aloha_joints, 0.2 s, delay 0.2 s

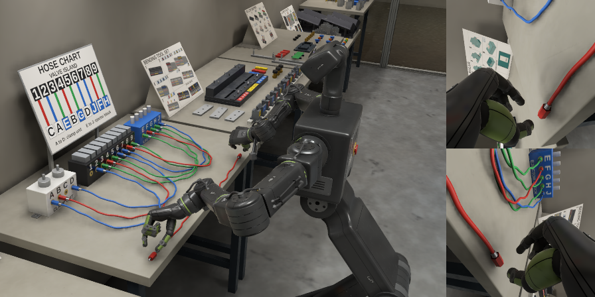R joints 75 55 -101 138 16 -109 62, 399 -291 899, 13 -66 -74, 99 9 9, 14, tips 15 27 125, 16 67 125, 6 44 75, -10 40 66, -21 39 59. L joints 85 82 -110 131 15 -81 53, 410 443 897, 7 67 -74, -100 1 -9, 14, tips 15 -26 124, 15 -67 125, 6 -43 74, -10 -40 66, -21 -39 60. Torso joints 391. Base. Camera -191 1544 1804, 31 -85 -43, -93 -36 5
[1.492, 1.424, -1.914, 2.278, 0.259, -1.412, 0.924, 0.15, 0.015, -0.026, 0.124, 0.015, -0.067, 0.125, 0.006, -0.043, 0.074, -0.010, -0.040, 0.066, -0.021, -0.039, 0.060, 1.318, 0.965, -1.765, 2.411, 0.279, -1.909, 1.084, 0.14, 0.015, 0.027, 0.125, 0.016, 0.067, 0.125, 0.006, 0.044, 0.075, -0.010, 0.040, 0.066, -0.021, 0.039, 0.059, 0.391, 0.000, 0.000, 0.000]

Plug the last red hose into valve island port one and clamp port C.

[1.462, 1.409, -1.927, 2.268, 0.227, -1.409, 0.958, 0.10, 0.016, -0.031, 0.123, 0.016, -0.063, 0.124, 0.006, -0.043, 0.073, -0.010, -0.040, 0.066, -0.021, -0.039, 0.059, 1.290, 0.954, -1.779, 2.387, 0.251, -1.901, 1.101, 0.13, 0.015, 0.029, 0.125, 0.015, 0.067, 0.125, 0.006, 0.044, 0.074, -0.010, 0.040, 0.066, -0.021, 0.040, 0.059, 0.391, 0.000, 0.000, 0.000]
